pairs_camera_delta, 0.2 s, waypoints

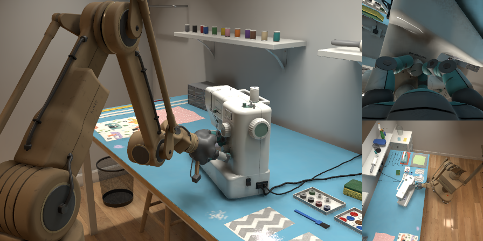R 121 98 1189, 74 25 62, -53 -35 78, 26, tips 0 -31 118, 9 5 109, -24 14 118. Camera 600, -2 -95 -31

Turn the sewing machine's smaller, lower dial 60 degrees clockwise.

position x=+1 y=+1 z=+2 rotation rx=-0.7 ry=+0.0 rz=+0.1 grip=+22 thumb thumb_x=+0 thumb_y=-10 thumb_z=+1 index index_x=+17 index_y=+11 index_z=+8 middle middle_x=-7 middle_y=+4 middle_z=+1
